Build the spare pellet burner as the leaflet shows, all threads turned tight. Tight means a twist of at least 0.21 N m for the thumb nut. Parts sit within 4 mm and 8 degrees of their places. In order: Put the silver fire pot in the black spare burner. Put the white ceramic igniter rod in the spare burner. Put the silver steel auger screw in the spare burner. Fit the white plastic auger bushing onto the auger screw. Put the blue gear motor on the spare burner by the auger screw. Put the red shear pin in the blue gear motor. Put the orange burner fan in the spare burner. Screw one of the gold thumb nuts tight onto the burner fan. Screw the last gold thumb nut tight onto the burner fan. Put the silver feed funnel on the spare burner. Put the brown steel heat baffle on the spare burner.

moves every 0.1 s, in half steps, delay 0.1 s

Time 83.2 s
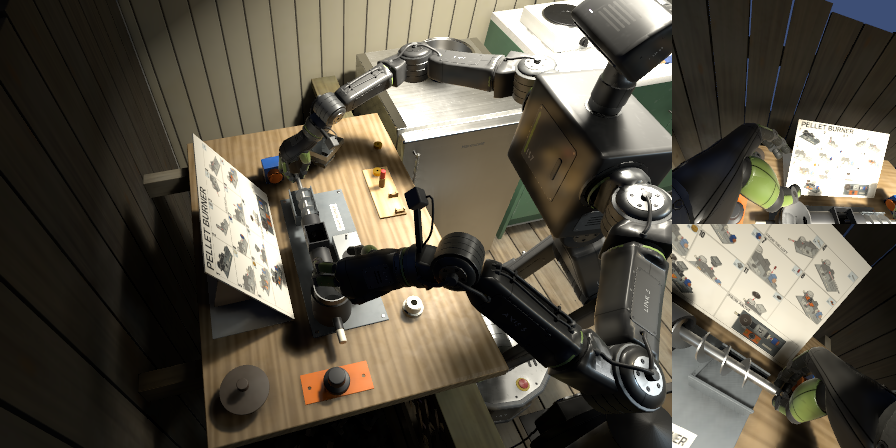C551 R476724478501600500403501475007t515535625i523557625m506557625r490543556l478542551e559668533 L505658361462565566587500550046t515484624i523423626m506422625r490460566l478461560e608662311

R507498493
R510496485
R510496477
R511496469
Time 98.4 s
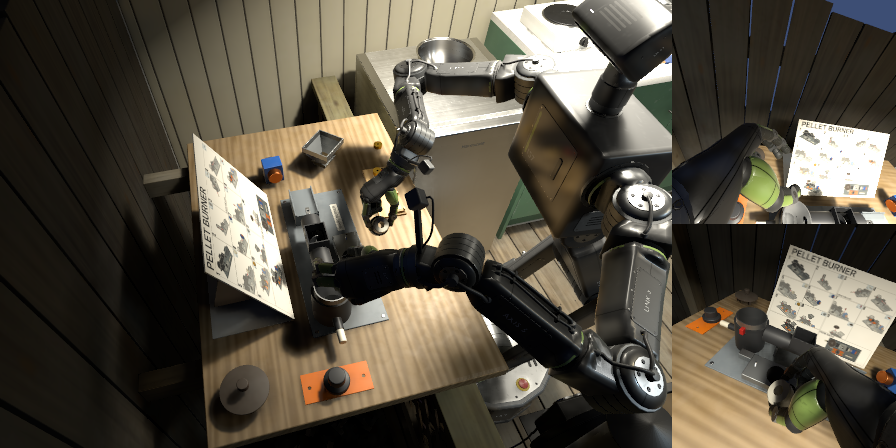C551 R525713432507598482403502475020t515522624i516569625m506545563r490543556l478541551e554671524 L505658361462565566587500550046t515484624i523423626m506422625r490460566l478461560e608661311

R416496554551500515500
R409498547551500513500
R405500545551500513500
R405500545549500513500e479472446
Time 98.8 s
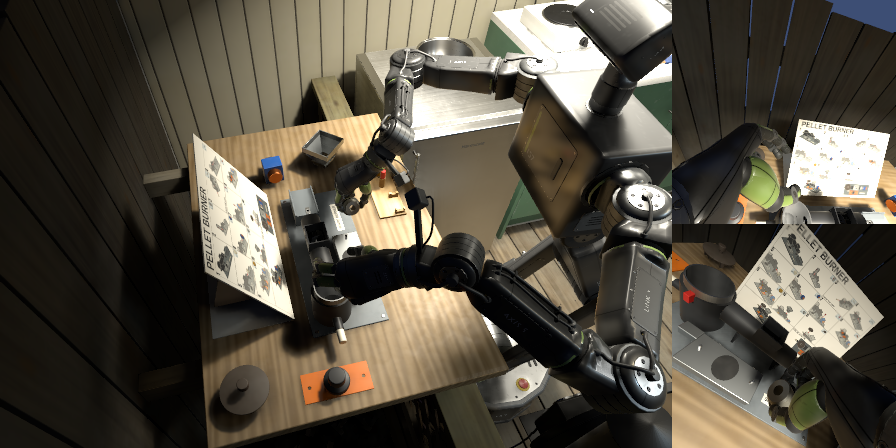C551 R505713444497598520403502475020t515522624i516569625m506545563r490543556l478541551e550663516 L505658361462565566587500550046t515484624i523423626m506422625r490460566l478461560e608661311

R407504545547500515500e483478448
R414508542545500514500e485484446
R431522531537500512500 Le496496502
R450534519525498508500t504524493
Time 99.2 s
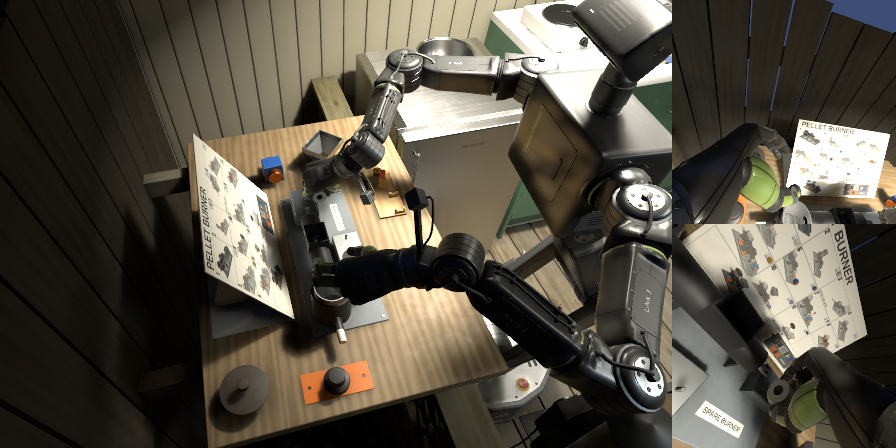C551 R488715453490587548403502476020t515522624i516569625m506545563r490543556l478541551e547660505 L505659361462565566587500550046t515484624i523423626m506422625r490460566l478461560e608661311

R473542507514498505500
R492544499506500503500
R503532494502500502500
R505516494
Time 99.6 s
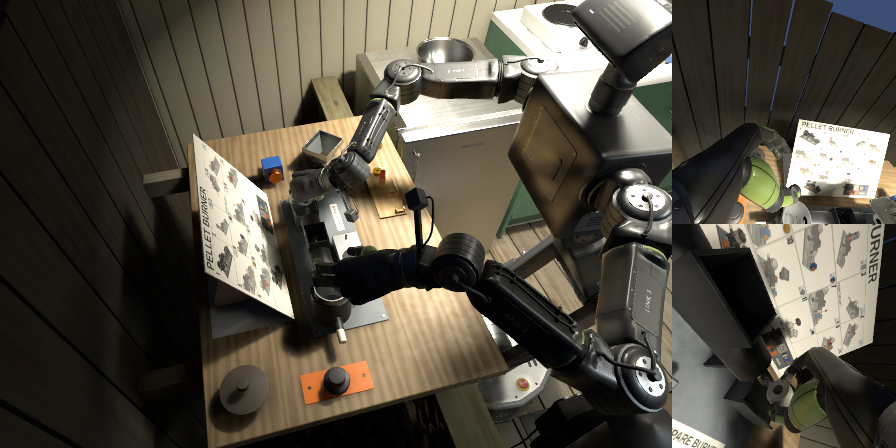C551 R483723454487582556403502476020t517522624i516570626m506545563r490543556l478541551e547664500 L505658361462565566587500550046t515484624i523423626m506422625r490460566l478461560e608661311

hold
Rt501523494
hold
R502498502
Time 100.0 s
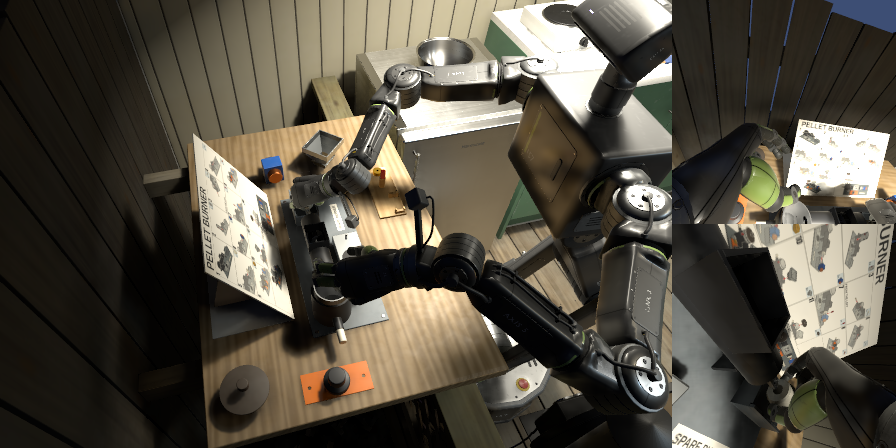C551 R483724453487582556403501476020t517522624i516570626m506545563r490543556l478541551e547665500 L505658361462565566587500550046t515484624i523423626m506422625r490460566l478461560e608661311

hold
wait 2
R504498498502498502500
R505496494504496502500
R505496488504496502500
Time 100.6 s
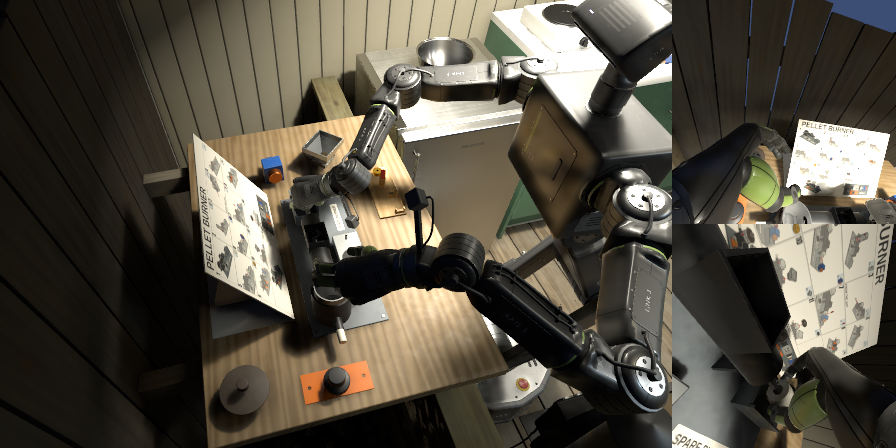C551 R483724452485581557403501474020t517522624i516570626m506545563r490543556l478541551e547665499 L505658361462565566587500550046t515484624i523423626m506422625r490460566l478461560e608661311

R505496486504498500500
R508498485502500500500
R508498481
R508498477
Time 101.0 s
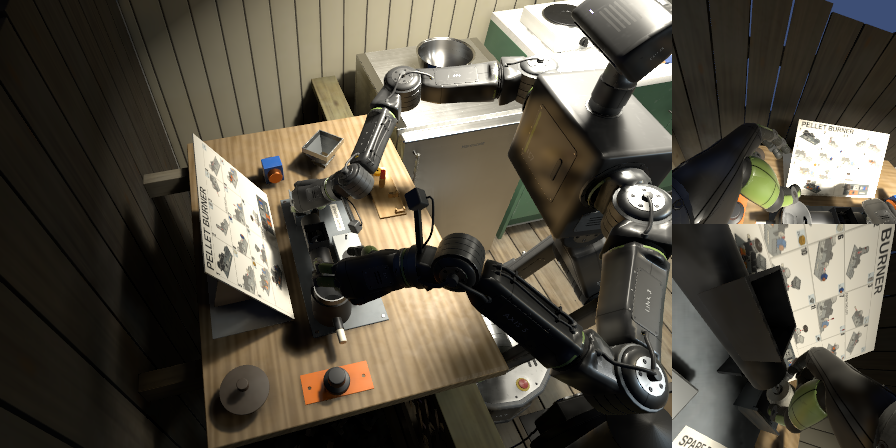C551 R484724448485580558404501474020t517522624i516570626m506545563r490543556l478541551e546665496 L505658361462565566587500550046t515484624i523423626m506422625r490460566l478461560e608661311

R508498475
R508498477
R508498485
R505498492
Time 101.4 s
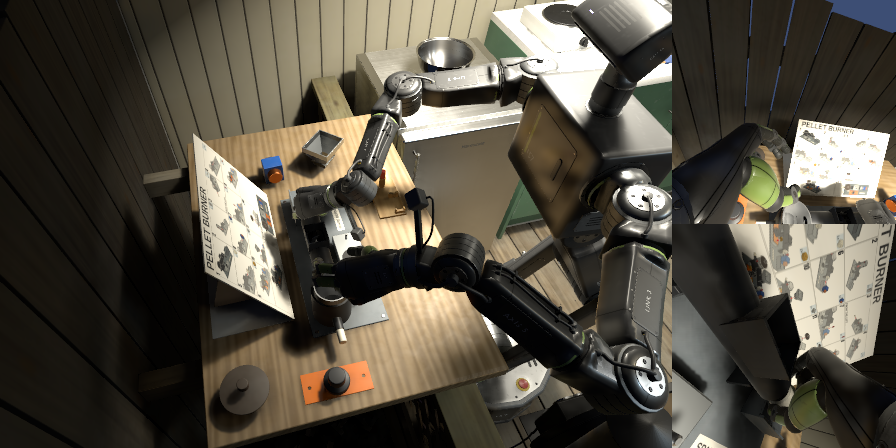C551 R485724444485580558403501474020t517522624i516570626m506545563r490543556l478541551e546666491 L505658361462565566587500550046t515484624i523423626m506422625r490460566l478461560e608661311

hold
hold
Rt500518496i502482495
Rt500506499i500494499
Rt500499500i500501500
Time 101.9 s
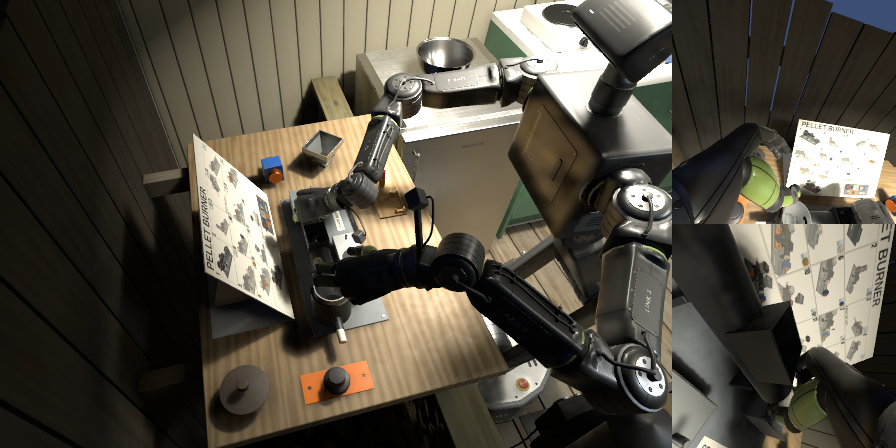C551 R486724443485580558403501474020t516522625i516570626m506545563r490543556l478541551e546666491 L505658361462565566587500550046t515484624i523423626m506422625r490460566l478461560e608661311

Rt500497500i500503500
Rt501495500i501505500
Rt499486500i500514500m500499505r500500503l500500503
Rt499489500i500512500m500498507r500499504l500499503
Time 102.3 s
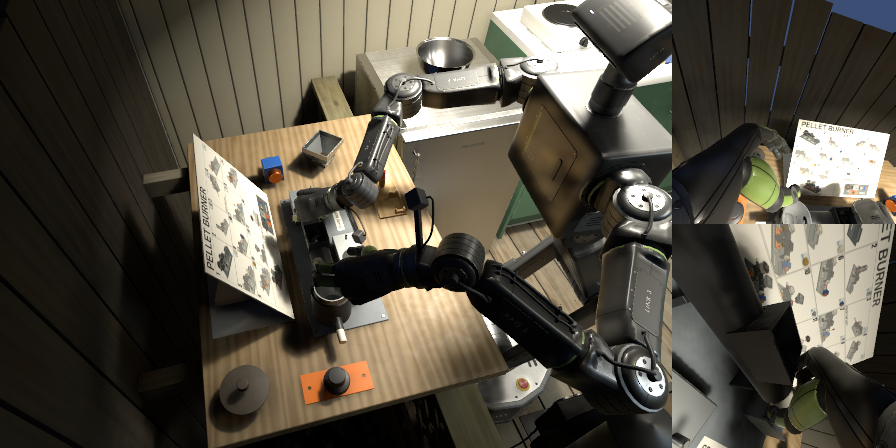C551 R486724443485580558403501474027t517518625i516574626m506545563r490543556l478541551e546666491 L505658361462565566587500550046t515484624i523423626m506422625r490460566l478461560e608661311

Rt499493500m500498508r500498507l501498506
Ri499502500m500500506r500499504l500499503
Rt499501500m500501504r500501503
Rr500500502l500500502
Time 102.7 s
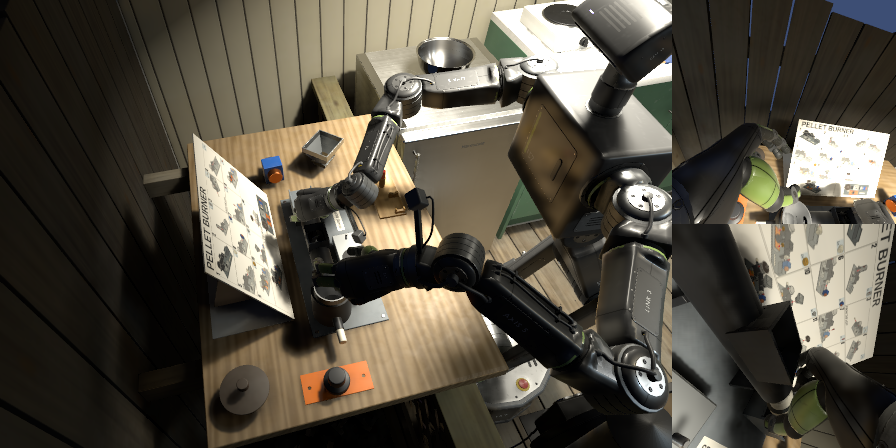C551 R486724443485580558403501474040t516508625i515585626m506543572r490541563l478540556e546666491 L505658361462565566587500550046t515484624i523423626m506422625r490460566l478461560e608661311

hold
R502496502498500500500m500500501r500500502
R501494506490500497500r500500502l500500502
R501490510478502494500
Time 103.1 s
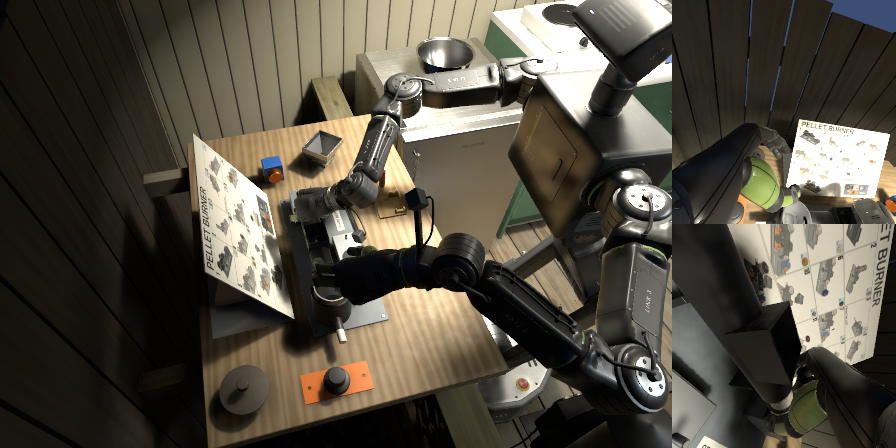C551 R485724443486583554403501474040t515509625i515585626m506544574r490541565l478540559e546666492 L505658361462565566587500550046t515484624i523423626m506422625r490460566l478461560e608661311

R498488516465502491500r500499501
R498486520455502488500l501499501e508500567
R498486524449502487500e513504576
R498488524447502487500e517506576
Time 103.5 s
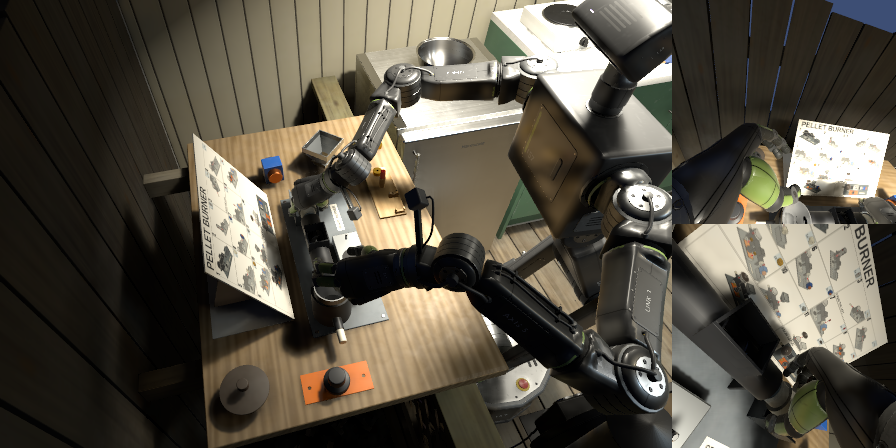C551 R485722445494596529403501475040t515509625i515585626m506544574r490540566l479539560e548666506 L505658361462565566587500550046t515484624i523423626m506422625r490460566l478461560e608661311

R497492526449502487500e521518570
R495494526449500487500e526522567
R495500528449500487500
R495504528449500487500
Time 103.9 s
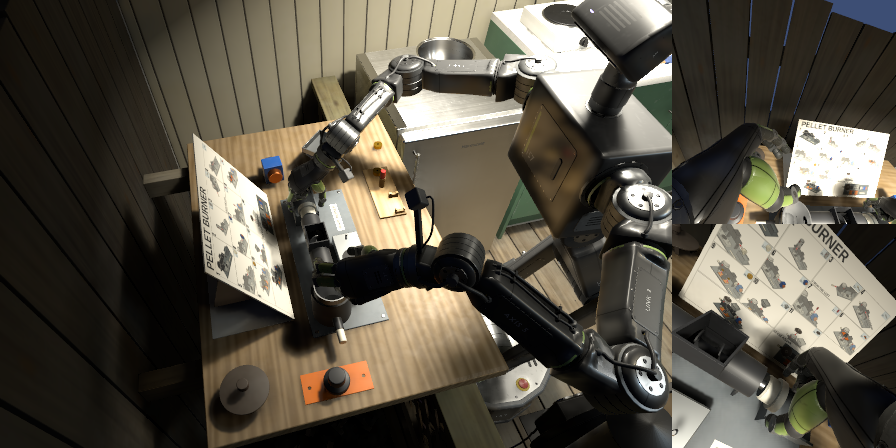C551 R484722449504600492403502475040t515509625i515585626m506544574r490540566l479539560e553670521 L505658361462565566587500550046t515484624i523423626m506422625r490460566l478461560e608661311

R495508526449500489500
R496510522451500489500
R498508518459500490500
R499504512471502493500
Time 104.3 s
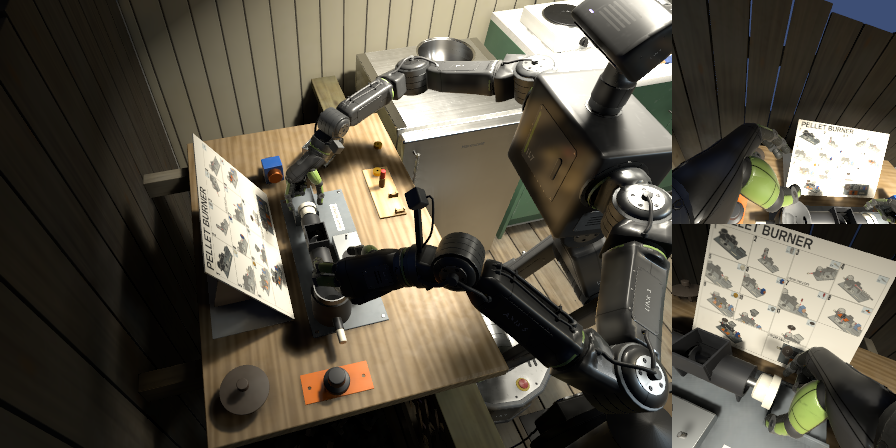C551 R483724452513590458403502474040t515509625i515585626m506544574r490540566l479539560e559677530 L505658361462565566587500550046t515484624i523423626m506422625r490460566l478461560e608661311

R501502506484502496500
R502500502494500499500
hold
hold
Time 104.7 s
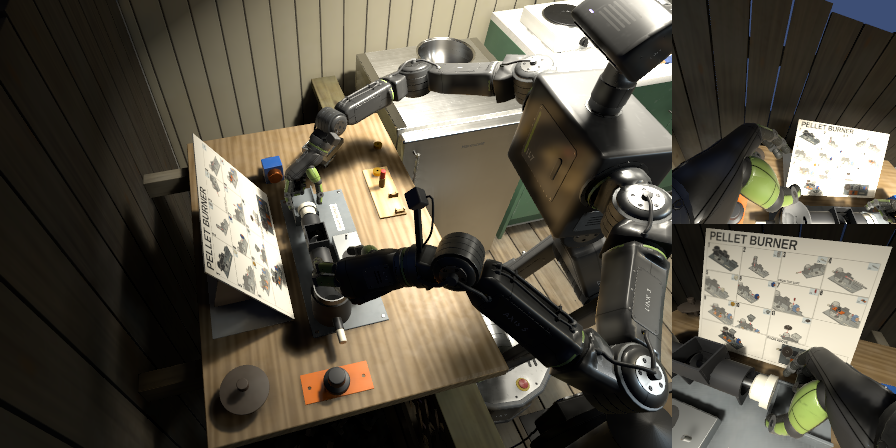C551 R483724453514586452403501475040t515509625i515585626m506544574r490540566l479539560e560679531 L505658361462565566587500550046t515484624i523423626m506422625r490460566l478461560e608661311

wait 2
Rt500510500i500490500
hold
Rt500510500i500490500
Rt500510499i500493499
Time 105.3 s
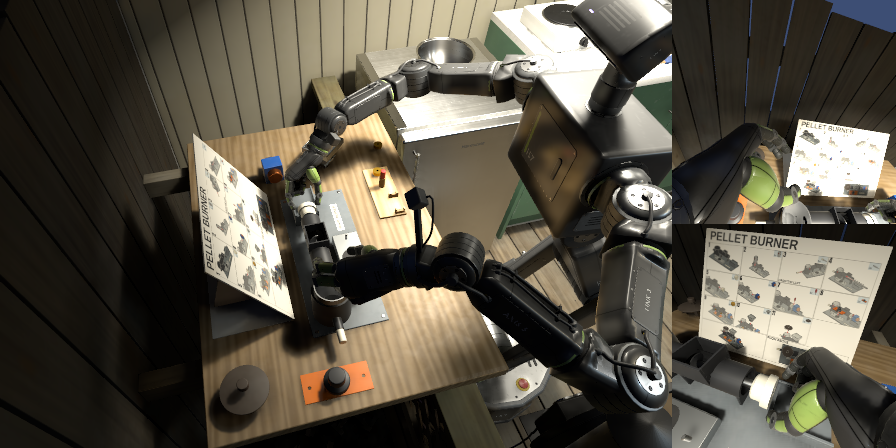C551 R483724453514587452403502475027t515518625i515576626m506544574r490540566l479539560e560679530 L505658361462565566587500550046t515484624i523423626m506422625r490460566l478461560e608661311

Rt500508500i500493500
Rt500503500i500493500
Rt500503500
Rt501505499i501493499m500500499r500500499l500500499
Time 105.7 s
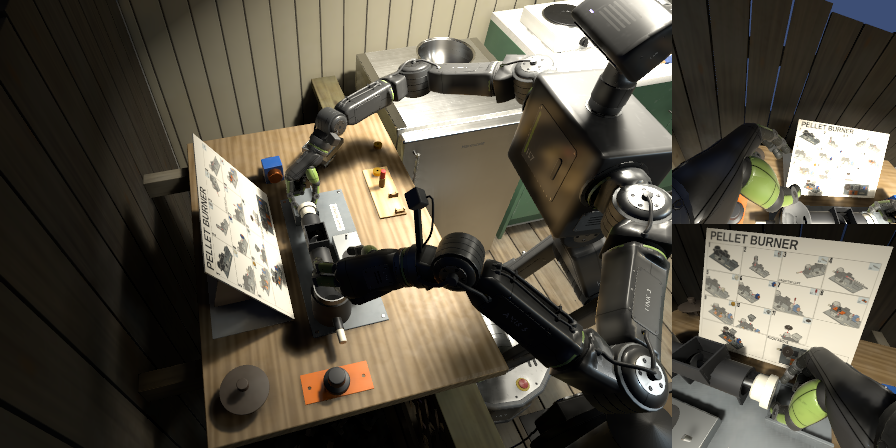C551 R483724453514587452403501475015t515525625i515568626m506544574r490540566l479539560e560679530 L505658361462565566587500550046t515484624i523423626m506422625r490460566l478461560e608661311

R504498500t500502500i500499500m499500500r499500500
R504498496r499500500
R505498492m500500501r500500501
R505498490t500499500
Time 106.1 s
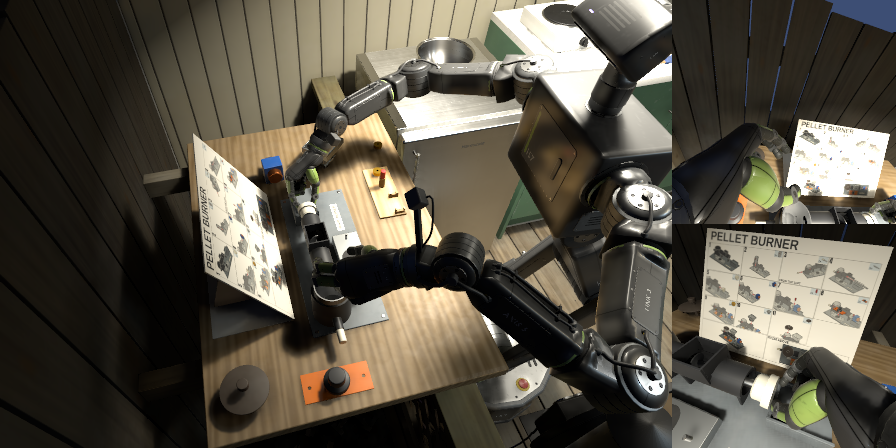C551 R483724452514587452403501475012t515527624i515566626m506543574r489540566l479539559e560679530 L505658361462565566587500550046t515484624i523423626m506422625r490460566l478461560e608661311

R505498490
R505498490l500500501
R505496488
R505496488
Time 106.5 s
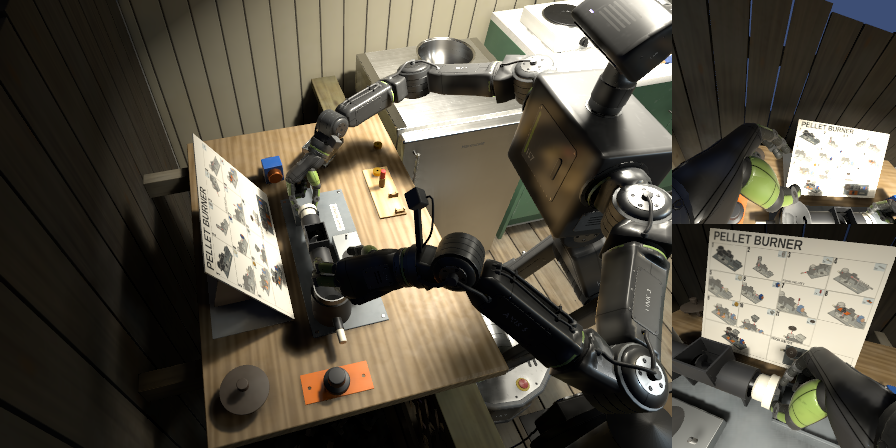C551 R484724449514587452403501475013t515527624i515566626m506543574r490540567l478539560e559679529 L505658361462565566587500550046t515484624i523423626m506422625r490460566l478461560e608661311

R505498490r500500499
R505498490
R505498488
R505498490
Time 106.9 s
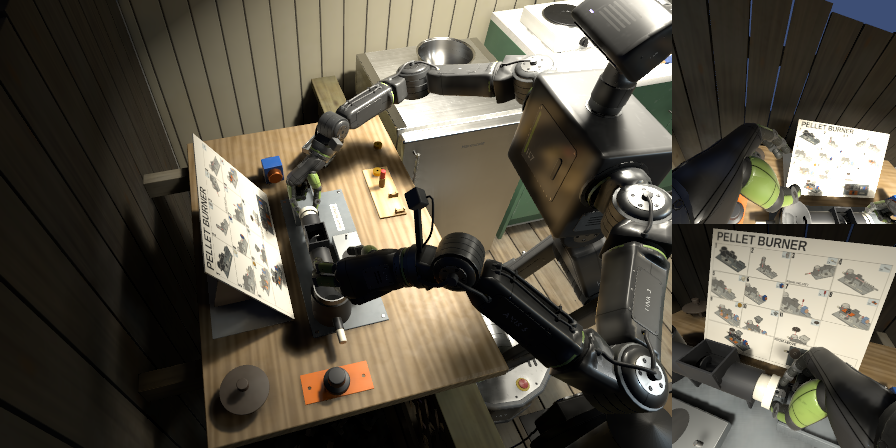C551 R484724447514587452403501475013t515527624i515566626m506543574r490540566l478539560e559679528 L505658361462565566587500550046t515484624i523423626m506422625r490460566l478461560e608661311

R505498490
R505498490
R505496490e493490493
R505496492e495494493
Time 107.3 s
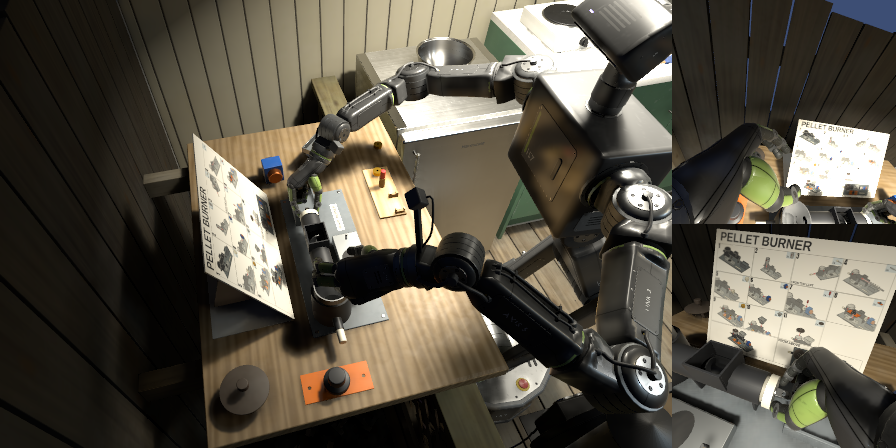C551 R485724445514587452403502475013t515527624i515566626m506543574r490540566l478539560e558679527 L505658361462565566587500550046t515484624i523423626m506422625r490460566l478461560e608661311

R505496494
hold
hold
Ri500500499
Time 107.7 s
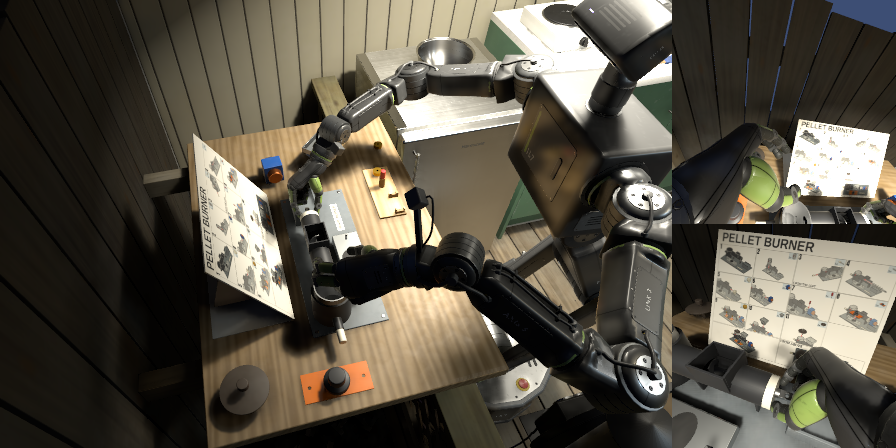C551 R485724444514587452403501475013t514527624i515567626m506543574r490540566l478539560e558679527 L505658361462565566587500550046t515484624i523423626m506422625r490460566l478461560e608661311

hold
R502496502t501496500i500504499
R501492508
R498480518t502495500i500504500
R495466530t500499500i500501501
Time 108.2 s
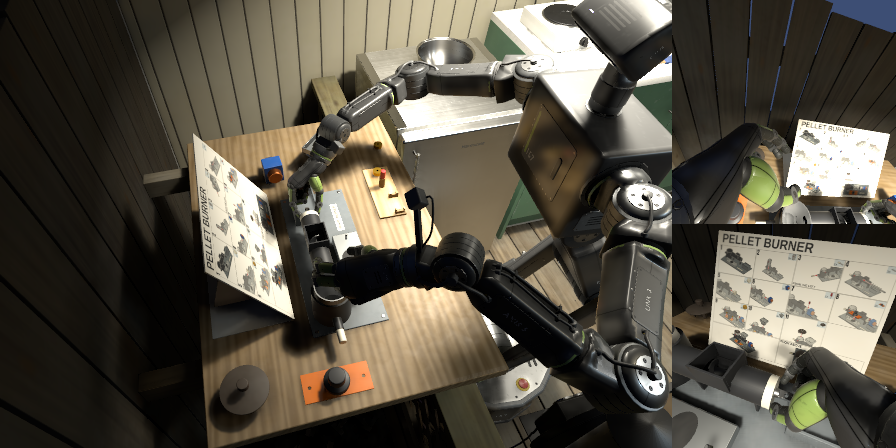C551 R485721446514587452403501474019t516523624i515571625m506544575r490540566l478539560e558678528 L505658361462565566587500550046t515484624i523423626m506422625r490460566l478461560e608661311

R493462533
R495466526i500499500
R498476516
hold
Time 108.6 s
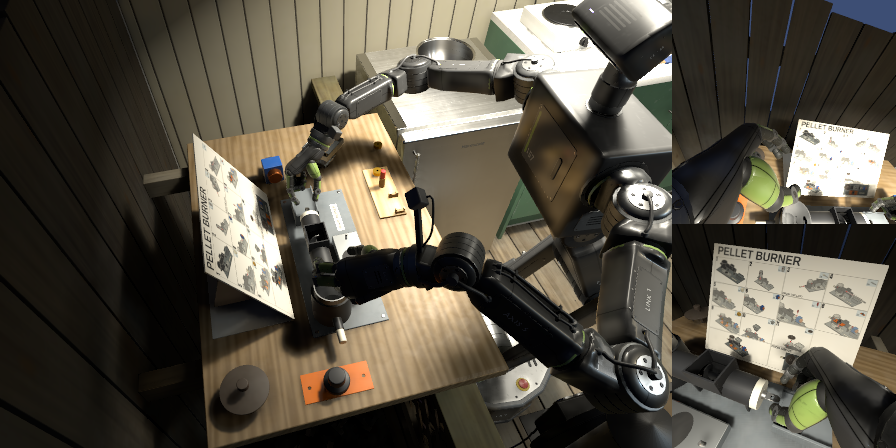C551 R484716451514586452403501475019t515523624i515570625m506543575r490540566l478539560e559675531 L505658361462565566587500550046t515484624i523423626m506422625r490460566l478461560e608661311

hold
hold
Ri500502500
Rt500492501i500510502m499501511r500499505l501500501
Rt500479502i501520502m498509532r499501525l502497513
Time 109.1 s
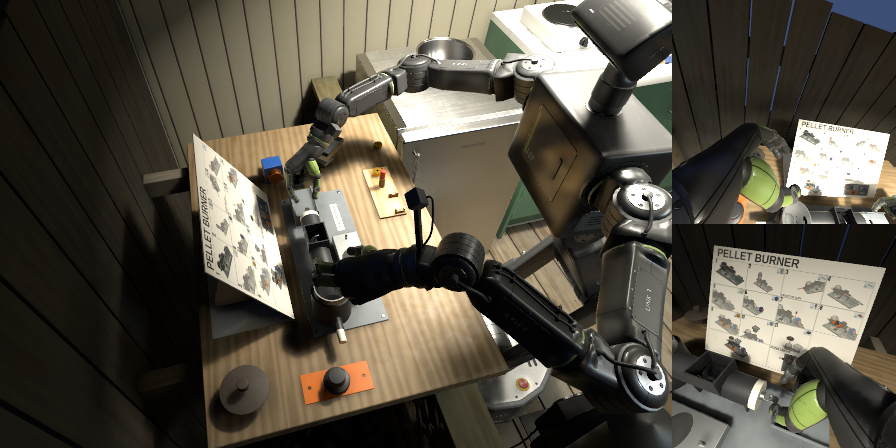C551 R484716451514587452403501475025t515519625i515576626m506543581r490539569l479538561e559675531 L505658361462565566587500550046t515484624i523423626m506422625r490460566l478461560e608661311

Rt500471500i502529499m497538547r497526550l499510537
Rt500473497i503522498m498559538r497554550l495542546
Ri505515497m500553518r498564529l492567527
Rt500492498i504507499r500537508l493551508
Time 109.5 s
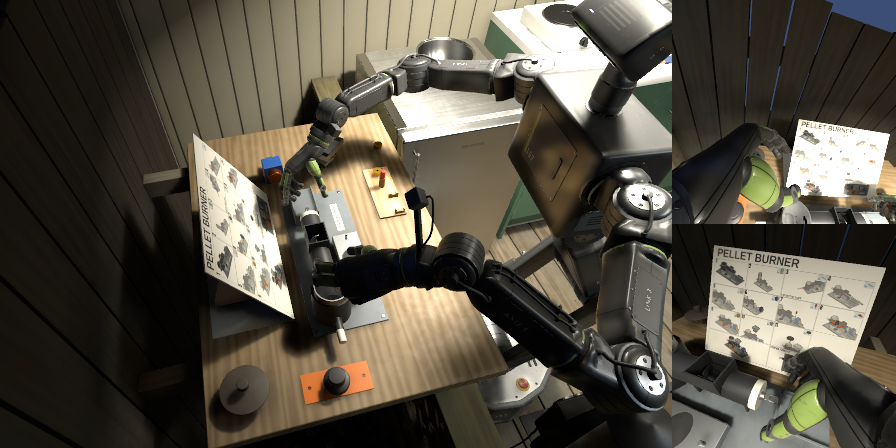C551 R484716451514587452403502475093t515491624i519602625m503596626r487587624l474576610e559675531 L505658361462565566587500550046t515484624i523423626m506422625r490460566l478461560e608661311

Rr501518498l498528493
Rr500508498l500509496
Rm500501500
R497496508504500500500t500511502i500489501m500488500r500490499l500496502
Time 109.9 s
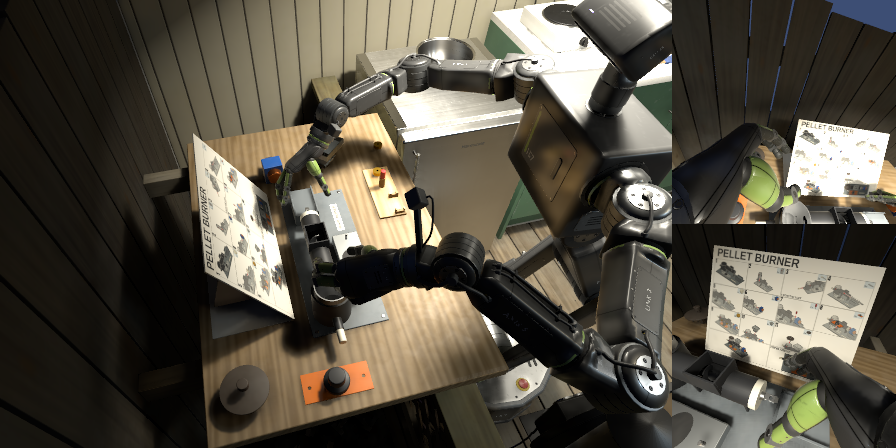C551 R484716451514587452403501475096t515488623i521604625m504606625r487606622l472603603e559675531 L505658361462565566587500550046t515484624i523423626m506422625r490460566l478461560e608661311

R492496517512500503500i500488501r500488500l500492504
R481496534523498506500t500510501i500489500m500489500r500488500
R466496555537496510500t500503500i500498499m500495500l500495503
R455494570549498513500t500502500i500499500l500498501
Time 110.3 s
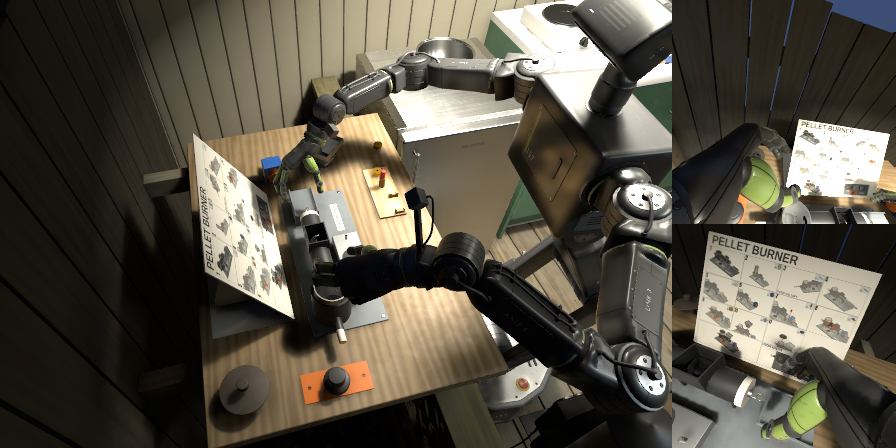C551 R479716458511594467404502473077t515500625i521591626m504593625r487593622l472596607e557672529 L505658361462565566587500550046t515484624i523423626m506422625r490460566l478461560e608661311

R452496576555498515500t500502500l500498501e480460478
R450496578557496518500t500501500i500498500
R450496582557496518500t500509501i500494500m500498500
R452498578555496515500t500501500i500501500m500499500
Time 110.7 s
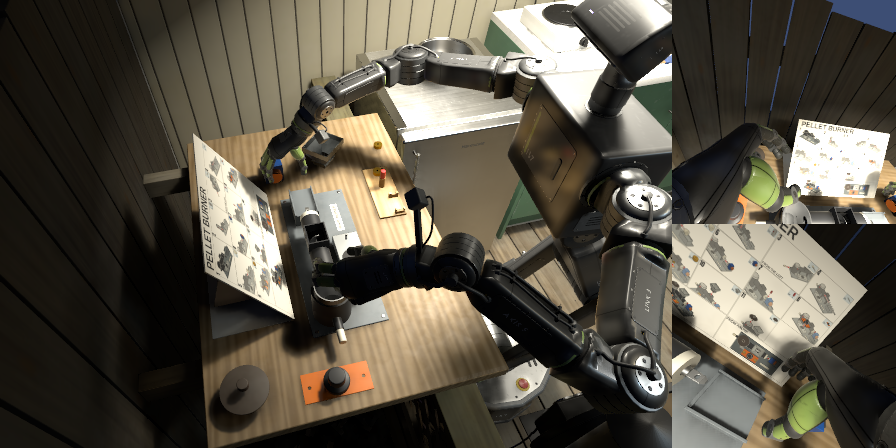C551 R467716476499600507404501472073t515502625i521589626m504591625r487592622l472593608e554665525 L505658361462565566587500550046t515484624i523423626m506422625r490460566l478461560e608661311

R455500574553498515500t500509500i500497500m500497500
R462500561543498512500t500497500i500501500m499500500
R476500544531498509500t500504500i500497500m500498500
R488500525518498506500t500495499i500503500m500502500
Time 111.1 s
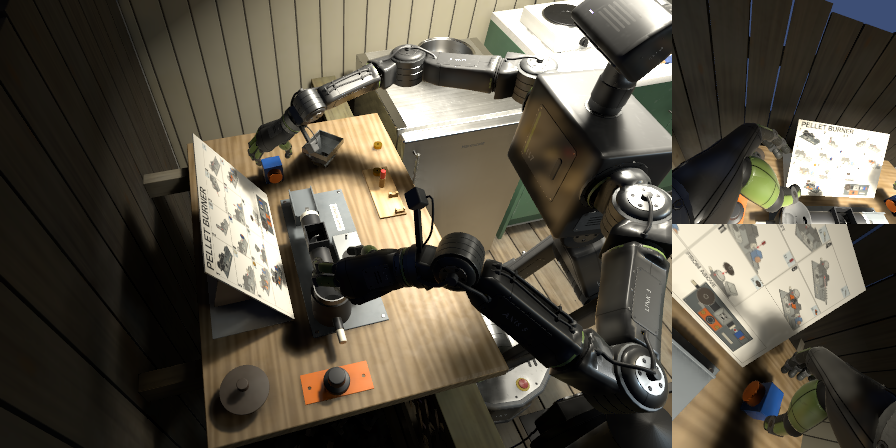C551 R458716490490592538404502471069t515505625i521588626m504590625r487592622l472593608e551663520 L505658361462565566587500550046t515484624i523423626m506422625r490460566l478461560e608661311

R497498510
hold
hold
hold
hold
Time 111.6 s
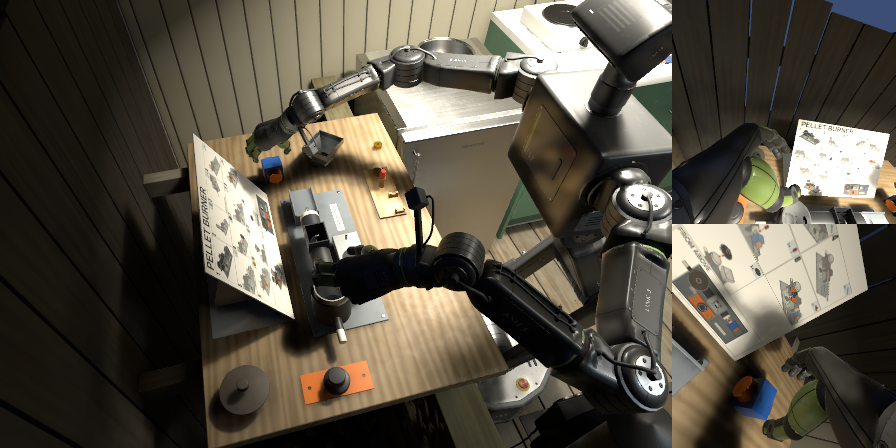C551 R457716492489591541405502470074t515502624i521591626m504591625r487592622l472593608e551663519 L505658361462565566587500550046t515484624i523423626m506422625r490460566l478461560e608661311

R502508504
R499522508
R499540514
R498552520e501520492
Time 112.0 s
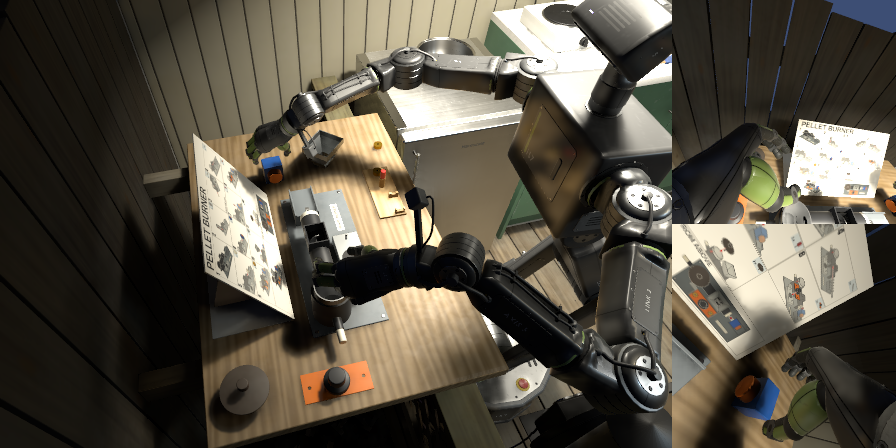C551 R457721493489591541405502470074t515502624i521591626m504591625r487592622l472593608e551665519 L505658361462565566587500550046t515484624i523423626m506422625r490460566l478461560e608661311

R498552520
R498542516
R501528510
R501514506
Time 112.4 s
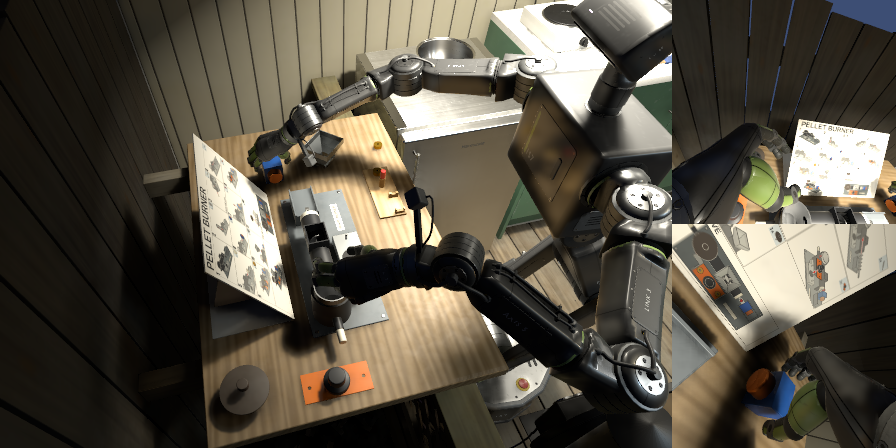C551 R456730496489591541405502470074t515502624i521591626m504591625r487592622l472593608e551669518 L505658361462565566587500550046t515484624i523423626m506422625r490460566l478461560e608661311

hold
R502500502
hold
hold
Rt500506500i500495500m500494500r500494500l500495501
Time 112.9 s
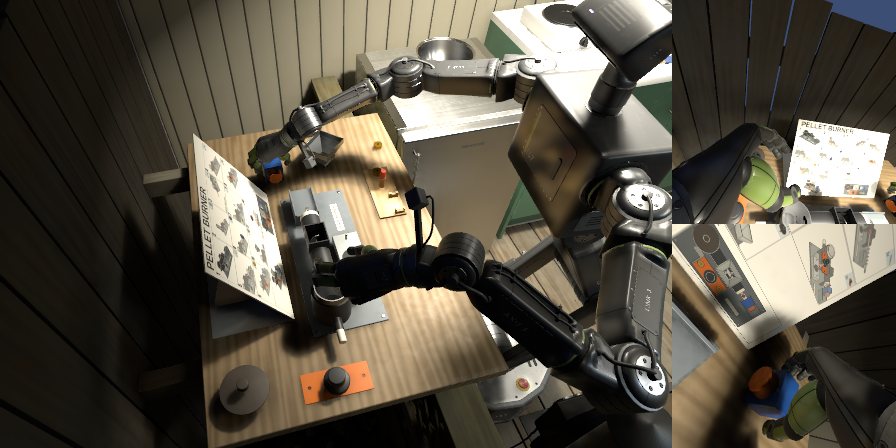C551 R456731497489591541405502470074t515502624i521591626m504591625r487592622l472593608e551670518 L505658361462565566587500550046t515484624i523423626m506422625r490460566l478461560e608661311

Rt500512500i500489500m500488500r500488500l500488501
Rt500512500m500488500r500488500l500488501
Rt500511500i500489500m500489500r500489500l500494500
Rt500508500i500498500m500499500r500496500l500498500
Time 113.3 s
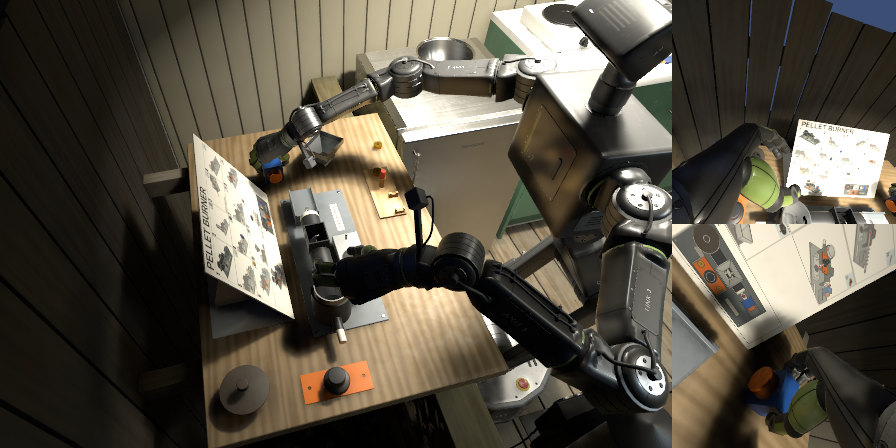C551 R456731497489591541405502470053t515512624i521580626m504580626r487580622l472581609e551670518 L505658361462565566587500550046t515484624i523423626m506422625r490460566l478461560e608661311

Rt501522497i500492499m500496499r500497499
Rt503537490i500485497m500493497r500495499
Rt503538489i499482496m500490497
Rt503539488i499478495m500485496r501494499l500496500
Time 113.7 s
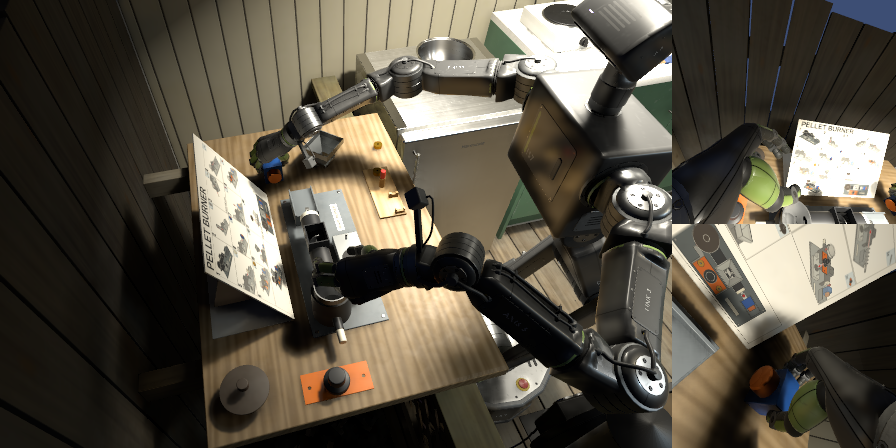C551 R456731497489591541405502470050t516516624i521581625m504581625r487581622l472580609e551670518 L505658361462565566587500550046t515484624i523423626m506422625r490460566l478461560e608661311

Rt502535490m500485497l500495500
R504496498t501533491i500478496m501486497
R504492500500498502500t500529493i500482498m501487498r501495499
R506488501500492502500t500526494i500485498m501489498
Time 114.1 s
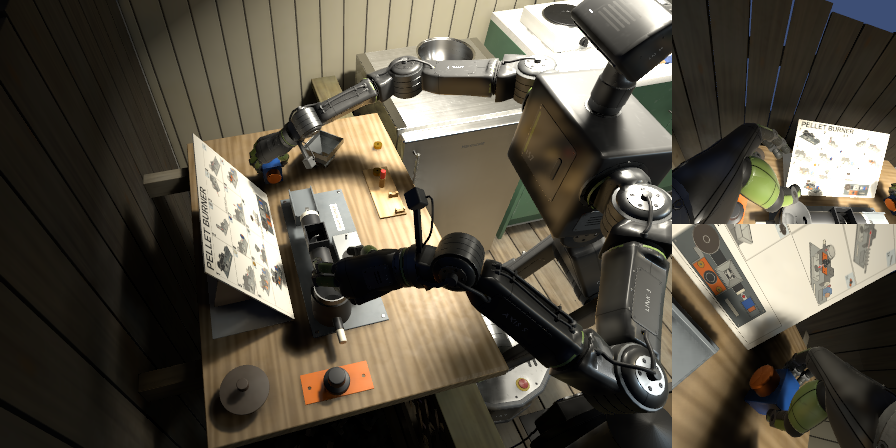C551 R456731496489591541405502470050t516515624i521580625m504580625r487580622l472576609e551670518 L505658361462565566587500550046t515484624i523423626m506422625r490460566l478461560e608661311

R508484501500480502500t499523495i500486498m500490498r500496500
R510480499500468500500t498520496i500488498m500491498
R512484497500456500500t498519496r500497500
R513488495500446502500t498519497
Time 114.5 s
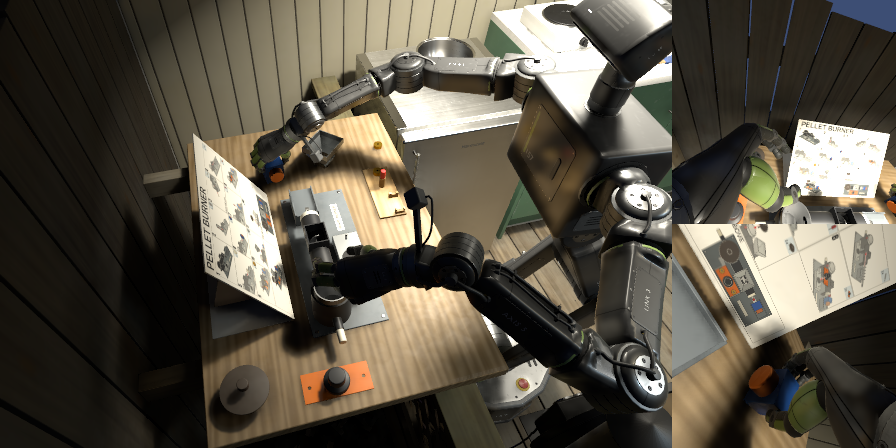C551 R457729496480591537414502449051t517514624i521580625m504580625r487580622l472576609e554669524 L505658361462565566587500550046t515484624i523423626m506422625r490460566l478461560e608661311

R514488497500442500500t498521497
R514488497498442500500t498524495i500487498r501496499
R514490497498442500500t498527494i500486498m500491498
R514492497500442500500t498528494
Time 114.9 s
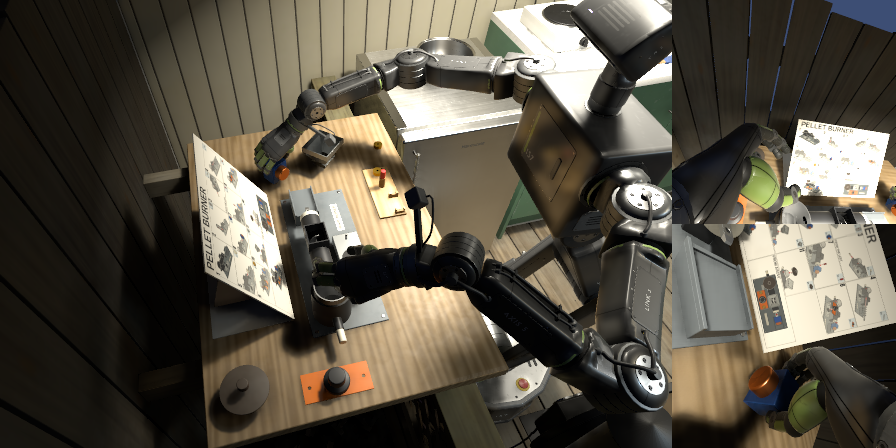C551 R459729495467591525443502418050t516514625i521579625m504580625r488579621l472576609e557671529 L505658361462565566587500550046t515484624i523423626m506422625r490460566l478461560e608661311

R512492497500444500500i499486498
R512492497500448502500t498527494
R510494497500460502500
R508494499500474500500
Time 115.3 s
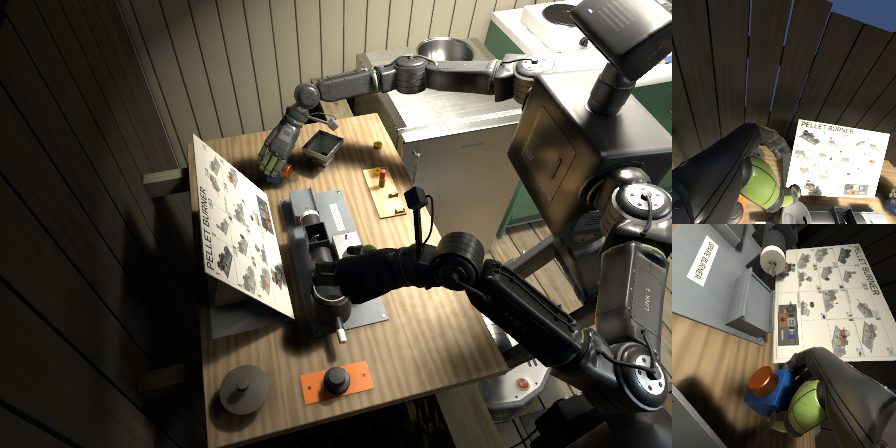C551 R460729494460591510478501402050t515514625i521579625m504580625r488579621l472576609e556674526 L505658361462565566587500550046t515484624i523423626m506422625r490460566l478461560e608661311

R506494497
hold
Rt499526494i500487498r500497500
hold
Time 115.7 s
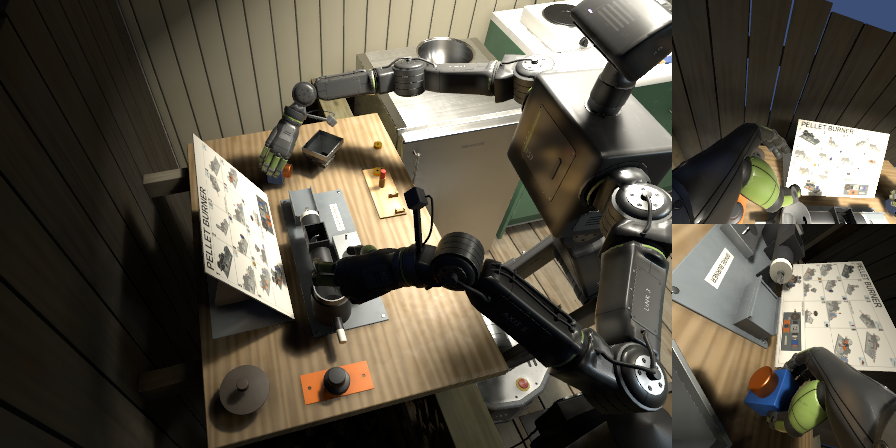C551 R460729494460591509481501402050t515514624i521579625m504580625r488580621l472576609e555674524 L505658361462565566587500550046t515484624i523423626m506422625r490460566l478461560e608661311

R504492500
hold
hold
Rt498525495
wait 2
R506492499
R506492497t499524495
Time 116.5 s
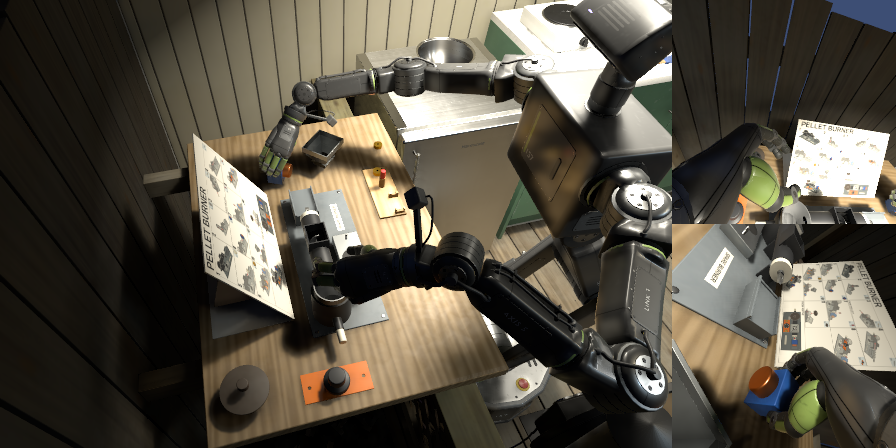C551 R460728494460591509481501402050t515514624i521579625m504580625r488580622l472576609e555674524 L505658361462565566587500550046t515484624i523423626m506422625r490460566l478461560e608661311

hold
hold
hold
R504496500
R506500501
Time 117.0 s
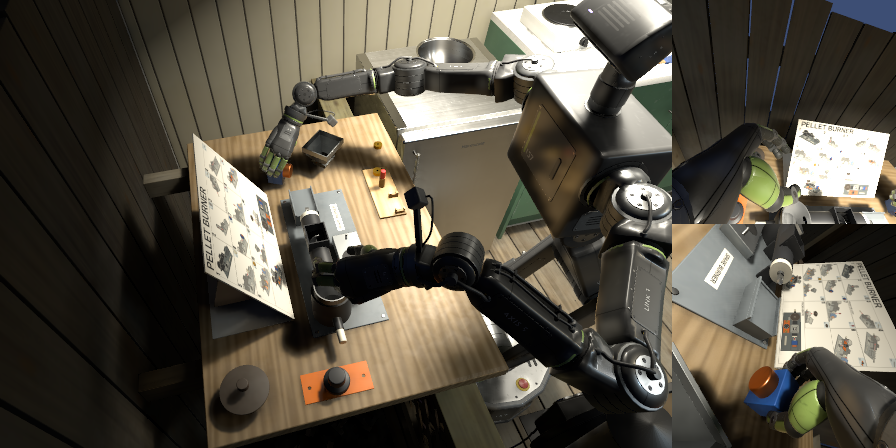C551 R460729494460591509481501402050t515514624i521579625m504580625r488580622l472576609e555674524 L505658361462565566587500550046t515484624i523423626m506422625r490460566l478461560e608661311

R506502501502500500500
R506504501
R504504498
R504502498
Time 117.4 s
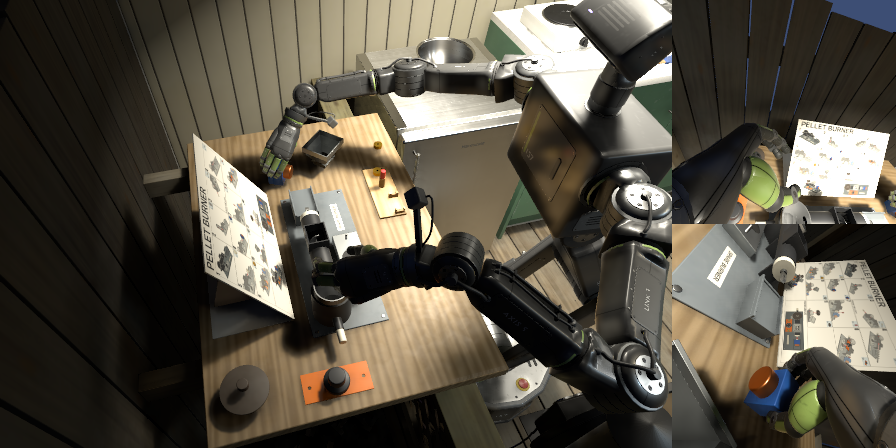C551 R461731494460591510481502402050t515514624i521579625m504580625r488580622l472576609e555675524 L505658361462565566587500550046t515484624i523423626m506422625r490460566l478461560e608661311

R504498498
hold
hold
R504498500t499514498i499493499m500495499r500498500
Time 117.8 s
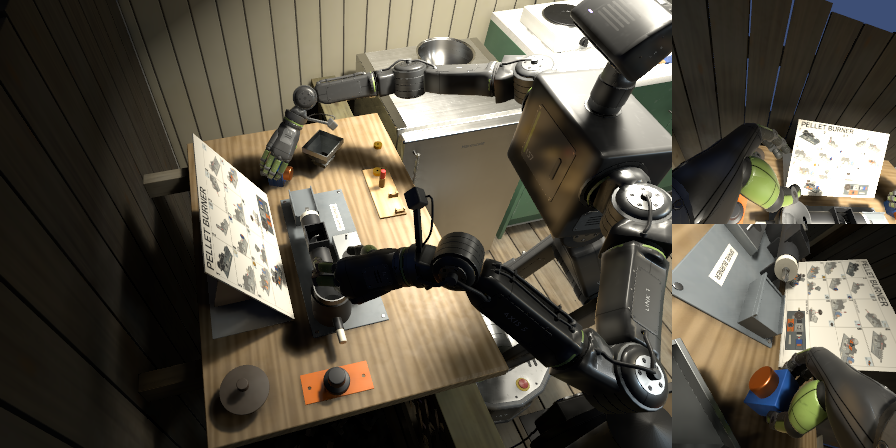C551 R461731494460591510481502402050t515514624i521579625m504580625r487580622l472576609e555675524 L505658361462565566587500550046t515484624i523423626m506422625r490460566l478461560e608661311

Rt500501500i500499500m500499500r500499500
Rt500498500i500502500m500502500r500502500l500502500
Rt500497500i500504500m500504500r500504500l500505500
R506498501t500491500i500509500m500509500r500509500l500512500
